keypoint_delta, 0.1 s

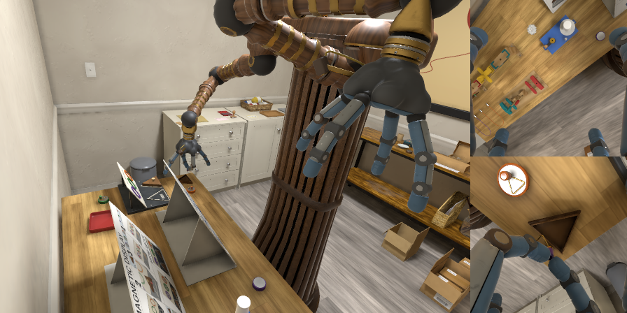R -191 690 1252, -1 100 0, -55 -1 83, 5, tips 0 -11 164, 126 0 172, 0 13 164, -127 0 172. L 221 190 399, -18 98 -11, -56 -1 83, 195, tips 0 110 179, 110 0 179, 0 -110 179, -110 0 179. Base. Camera 772, 4 43 90, 100 -10 0

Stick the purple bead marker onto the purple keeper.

R507494488502500507499500493t500504497i500500500m500494496r500500500 L501500500499499500499500500 B500500500
